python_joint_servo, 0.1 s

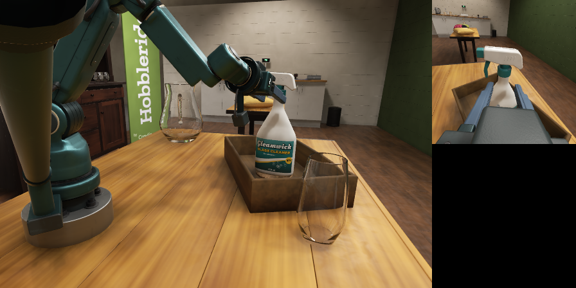R joints 26 24 116 -73 -51 42, 449 -43 222, 85 40 -33, 43 -91 0, 41. Camera 9 -514 282, 50 82 -27, 86 -51 1
arm.servo_j([0.457, 0.411, 2.018, -1.268, -0.884, 0.725])
arm.gripper.move(0.041)

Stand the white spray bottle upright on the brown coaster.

arm.servo_j([0.584, 0.327, 2.152, -1.350, -0.976, 0.693])
